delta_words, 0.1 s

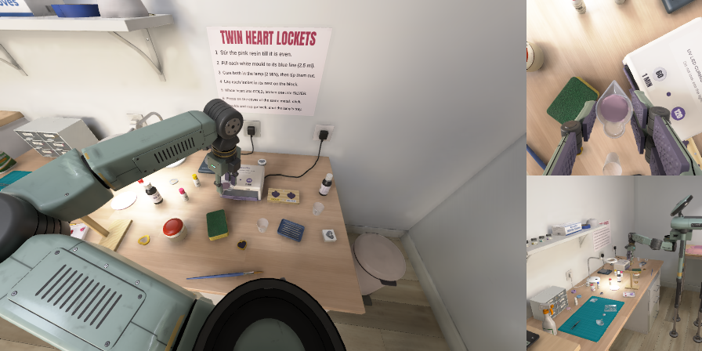R -126 434 394, -14 99 9, 56 1 83, 41. Base. Head 4 45. Camera 575, 0 71 71, 100 0 0

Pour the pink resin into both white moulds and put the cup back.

R right 27 down 4 away 47 ccw 9 close 1 B500500500
